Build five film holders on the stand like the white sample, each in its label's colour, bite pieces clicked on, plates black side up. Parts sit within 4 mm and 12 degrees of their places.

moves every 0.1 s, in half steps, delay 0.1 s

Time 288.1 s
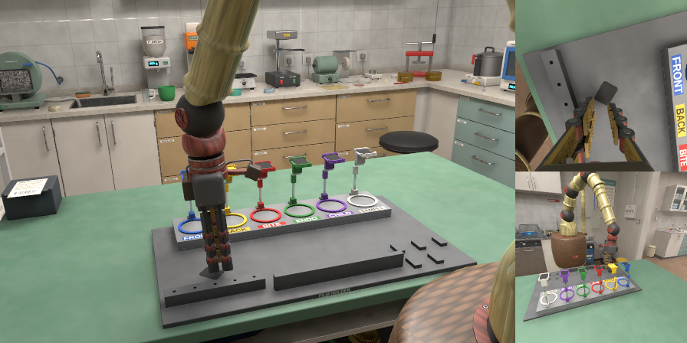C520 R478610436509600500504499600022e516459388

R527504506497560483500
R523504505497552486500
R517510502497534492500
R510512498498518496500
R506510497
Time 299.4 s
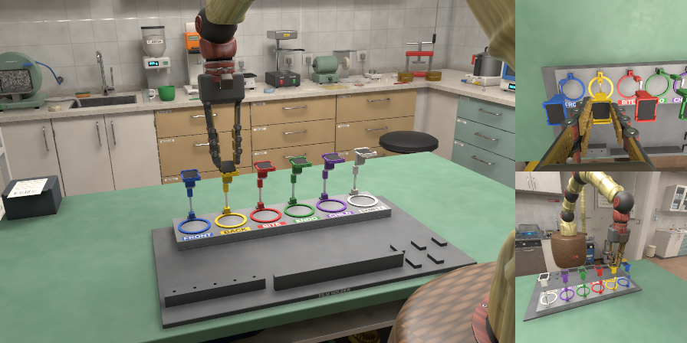C520 R479576484502600492596500526030e526464406

R505496488
R505496488
hold
hold
hold
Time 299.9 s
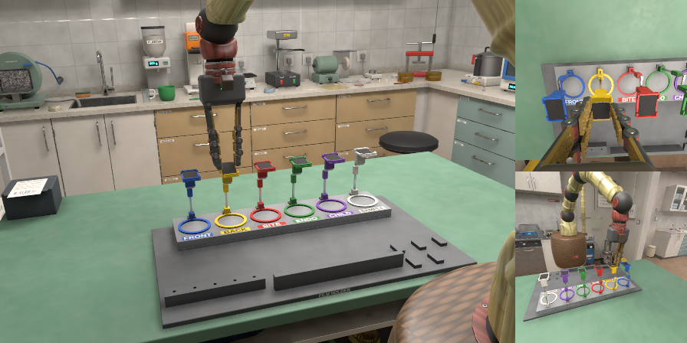C520 R479576482502600492596500526030e526462405

hold
hold
R504496498500500500510
R504496498500500500508
hold
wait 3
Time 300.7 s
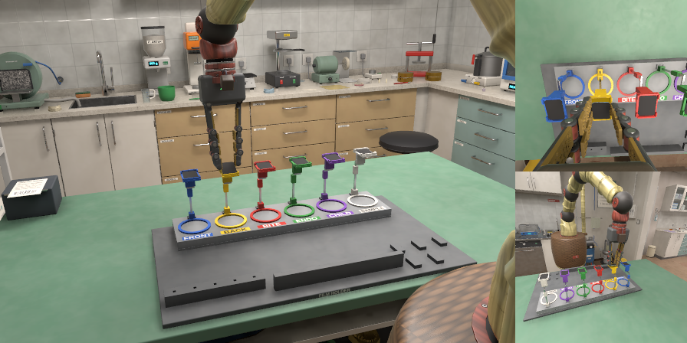C520 R479576482502600492596500526032e526462405

R503496497500500500540
R504484498500500500540
R504468498501500501540
R513440501503500503540
R523420499504500501540
